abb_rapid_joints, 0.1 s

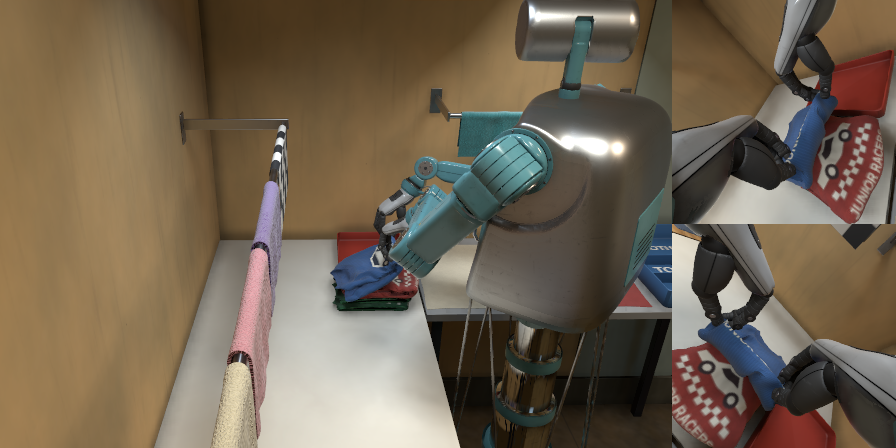R joints 31 20 -29 75 49 -63 -33, 514 -154 163, -1 0 -100, 65 76 -1, 1, tips 16 42 122, 20 59 125, 5 59 124. L joints 38 -2 -72 79 -3 -87 80, 430 -52 164, 1 1 -100, -99 -17 -1, 0, tips 16 -44 123, 22 -58 126, 4 -54 123. Torso joints 484. Base. Camera -351 1177 986, 56 -70 -45, -78 -63 0
T_ROB_R: MoveAbsJ [30.8,19.5,-28.6,75.4,48.6,-62.6,-32.8], vmax, fine, tool0;
T_ROB_R: g_MoveTo 1.3;
T_ROB_R: Set_thumb [15.8,42.4,122.1];
T_ROB_R: Set_index [20.1,58.7,124.9];
T_ROB_R: Set_middle [4.7,58.7,124.2];
T_ROB_L: MoveAbsJ [38.0,-2.2,-72.4,79.0,-3.3,-86.9,80.3], vmax, fine, tool0;
T_ROB_L: g_MoveTo 0.0;
T_ROB_L: Set_thumb [15.5,-43.5,122.5];
T_ROB_L: Set_index [22.0,-57.6,125.5];
T_ROB_L: Set_middle [4.5,-53.7,123.4];
Set_torso [483.9];
Set_base [0.0,0.0,0.0];

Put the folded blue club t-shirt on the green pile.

T_ROB_R: MoveAbsJ [29.9,19.9,-28.8,74.9,48.6,-62.2,-33.3], vmax, fine, tool0;
T_ROB_R: g_MoveTo 0.0;
T_ROB_R: Set_thumb [18.0,58.4,115.0];
T_ROB_R: Set_index [19.8,44.3,119.1];
T_ROB_R: Set_middle [4.8,52.8,121.5];
T_ROB_L: MoveAbsJ [38.4,-2.4,-74.2,77.6,-1.5,-85.6,82.4], vmax, fine, tool0;
T_ROB_L: Set_thumb [17.6,-61.0,114.7];
T_ROB_L: Set_index [19.7,-42.5,119.0];
T_ROB_L: Set_middle [4.7,-49.9,121.6];
